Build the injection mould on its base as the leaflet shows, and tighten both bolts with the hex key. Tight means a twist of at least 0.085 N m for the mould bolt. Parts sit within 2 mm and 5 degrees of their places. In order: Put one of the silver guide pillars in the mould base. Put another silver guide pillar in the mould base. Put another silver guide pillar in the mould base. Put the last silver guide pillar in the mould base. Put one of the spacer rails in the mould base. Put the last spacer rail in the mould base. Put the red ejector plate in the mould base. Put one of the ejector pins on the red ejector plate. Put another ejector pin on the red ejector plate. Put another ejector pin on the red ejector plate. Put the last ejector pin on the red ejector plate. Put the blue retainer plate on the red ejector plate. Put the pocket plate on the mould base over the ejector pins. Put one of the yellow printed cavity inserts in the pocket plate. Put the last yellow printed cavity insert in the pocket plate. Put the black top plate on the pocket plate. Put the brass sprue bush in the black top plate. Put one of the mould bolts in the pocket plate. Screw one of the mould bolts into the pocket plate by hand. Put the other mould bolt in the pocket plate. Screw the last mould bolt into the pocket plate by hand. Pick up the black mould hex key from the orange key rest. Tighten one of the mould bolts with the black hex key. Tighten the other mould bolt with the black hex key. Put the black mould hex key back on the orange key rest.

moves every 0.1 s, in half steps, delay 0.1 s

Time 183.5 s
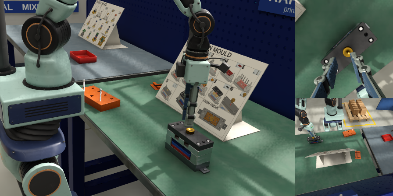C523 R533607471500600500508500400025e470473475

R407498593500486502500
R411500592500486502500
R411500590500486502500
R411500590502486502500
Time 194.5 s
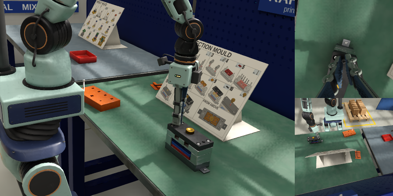C523 R532614476500600499545501589009e476477466

R502500502500532500500
R502500502500576500500
R502500502500602498500
R500500502500606498500
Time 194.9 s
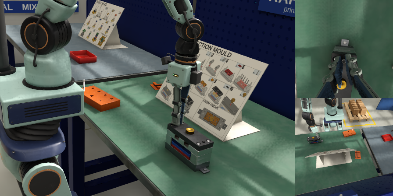C523 R532614476500600499574501567009e477477470

R500500500500608500500
R500500500500608502500
R500500500500606500500
R500500500498606500500
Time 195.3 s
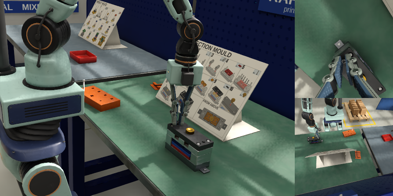C523 R532614476499600500600501492009e477476475

R500500500498606500500
R500500500500608500500
R500500500500606502500
R500500500500606502500
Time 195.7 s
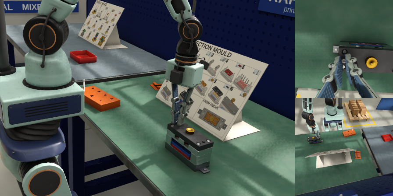C523 R532614476499600500563500423009e477477481

R500500500498606500500
R500500500500606500500
R500500500500606500500
R500500500500606500500
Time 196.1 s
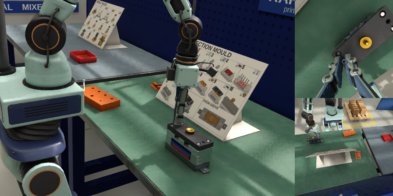C523 R533614476499600501488501401009e477477487

R500500500500606500500
R500500500500606500500
R500500500500606500500
R500500500500606500500
